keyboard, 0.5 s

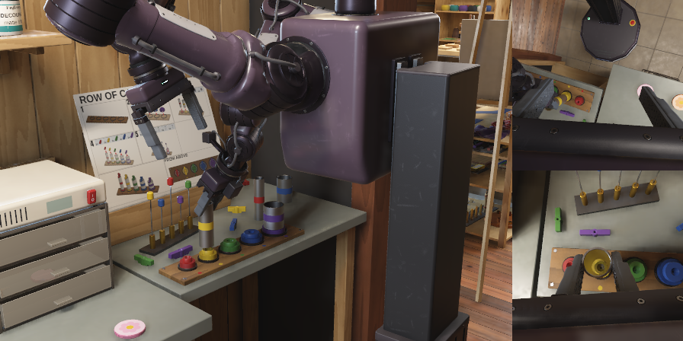R -119 511 1395, -45 83 34, 60 0 80, 34. L -141 284 1149, 37 93 5, -54 26 -80, 110. Base. Camera 654, 0 29 96, 100 1 0

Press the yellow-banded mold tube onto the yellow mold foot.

R> d3 f16 x9
